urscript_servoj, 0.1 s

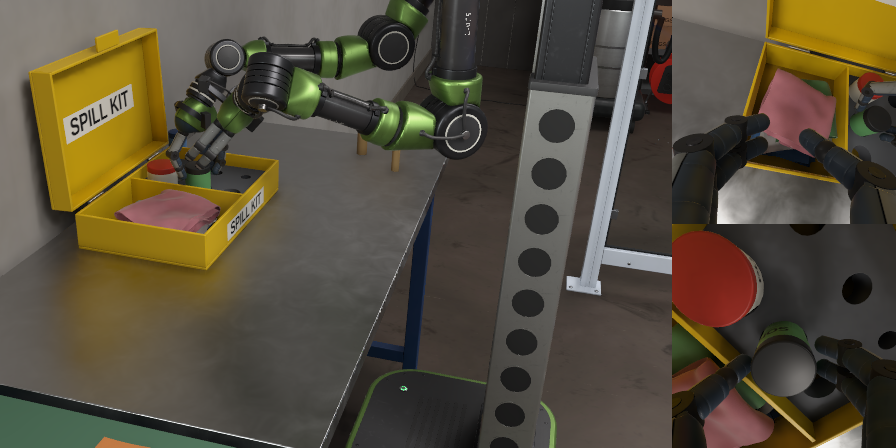R joints -33 27 66 17 -56 152, 581 139 86, 0 0 -100, -56 -83 0, 55, tips 0 -36 144, 12 35 147, -12 35 146. L joints 35 -10 122 58 -96 64, 486 326 201, 64 0 -77, 11 -99 10, 26, tips 0 22 145, 12 -21 147, -12 -21 146. Torso joints 725. Base. Camera -96 1570 713, 23 -87 -43, -96 -27 4
servoj([-0.5799, 0.4731, 1.1475, 0.3046, -0.9805, 2.6519]) # right
rq_move(144) # right
set_thumb([0.000, -0.036, 0.144]) # right
set_index([0.012, 0.035, 0.147]) # right
set_middle([-0.012, 0.035, 0.146]) # right
servoj([0.6074, -0.1670, 2.1266, 1.0172, -1.6739, 1.1191]) # left
rq_move(202) # left
set_thumb([0.000, 0.022, 0.145]) # left
set_index([0.012, -0.021, 0.147]) # left
set_middle([-0.012, -0.021, 0.146]) # left
set_torso([0.725])
set_base([0.000, 0.000, 0.0000])

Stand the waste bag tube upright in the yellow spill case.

rq_move(134) # right
set_thumb([0.000, -0.039, 0.145]) # right
set_index([0.012, 0.038, 0.147]) # right
set_middle([-0.012, 0.038, 0.146]) # right
rq_move(201) # left
set_thumb([0.000, 0.023, 0.145]) # left
set_base([0.000, 0.000, 0.0003])
